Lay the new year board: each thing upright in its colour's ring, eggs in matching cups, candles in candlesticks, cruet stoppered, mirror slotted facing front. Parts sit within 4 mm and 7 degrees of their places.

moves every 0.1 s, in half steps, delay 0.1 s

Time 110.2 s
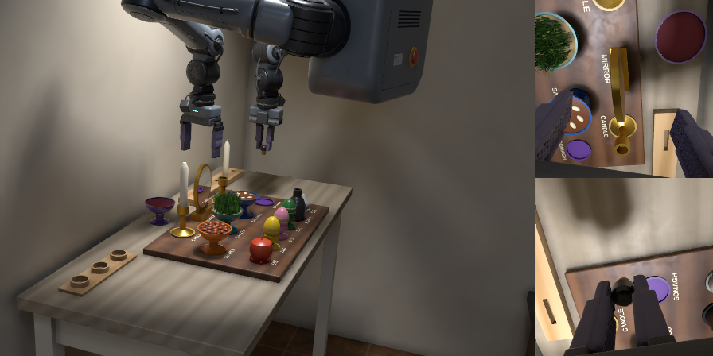C517 R509622697500600500595500469021e557520741 L457612640500600500417500555094e437510576

R547508406 L417546488
R547508406 L437570491
R547508406 L458588495
R547508406 L472594496
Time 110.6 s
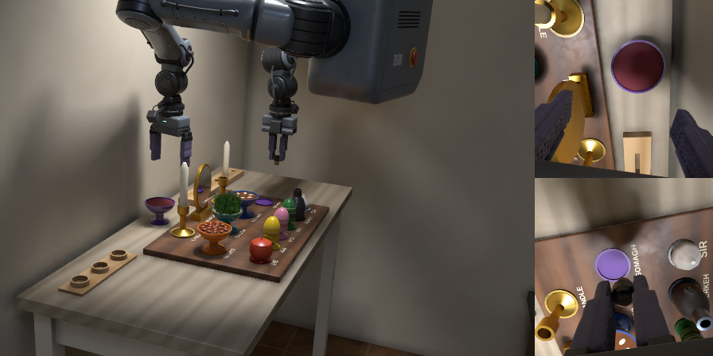C517 R519623676500600500595500469021e546525735 L441624637500600500416500555094e437518574

R544508405e422522446 L477586497e503548521
R542506409e409500431 L486566499
R539508419e417504426 L496542500
R527516447 L500522500
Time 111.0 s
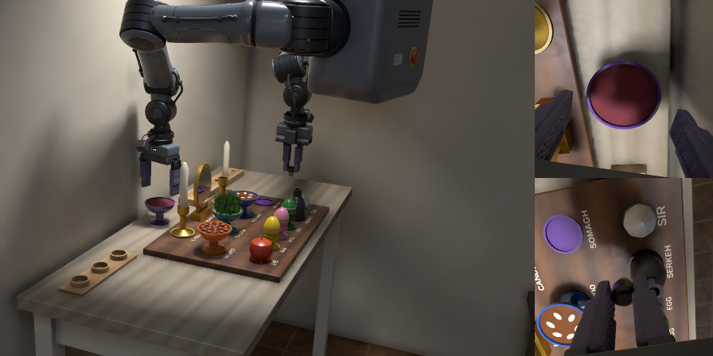C517 R529625656500600500595500469021e527528721 L436640637500600500417500555094e438527578

R514522473
R503516494
hold
R500500500
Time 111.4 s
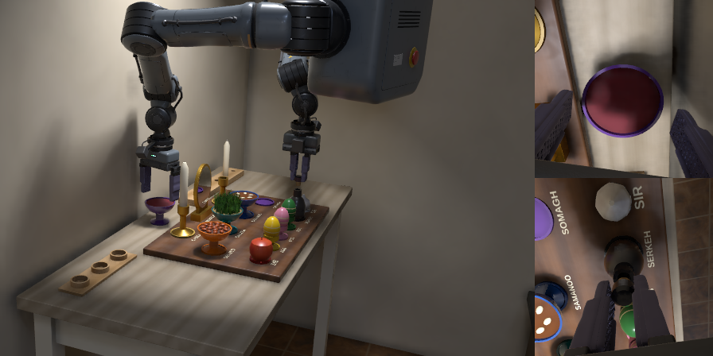C517 R532629650500600500595500469021e525532718 L437642637500600500417500555094e438527578

hold
R500500500500500500490 L500502500
R499508498 L502518499
R498516497 L502534499
R499518498 L502538499
